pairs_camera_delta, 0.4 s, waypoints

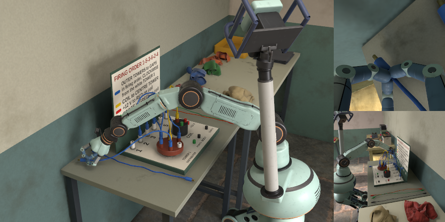R -373 230 1737, -64 65 41, 76 58 28, 2, tips 0 -7 128, 10 3 133, -11 2 133. Base. Camera 1048, 0 -89 -47

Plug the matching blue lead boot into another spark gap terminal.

position x=+18 y=-49 z=-32 grip=-2 thumb thumb_x=+0 thumb_y=+6 thumb_z=-3 index index_x=-18 index_y=-8 index_z=-15 middle middle_x=+18 middle_y=-7 middle_z=-15 | base forward=+0 left=+0 turn_left=+0.0
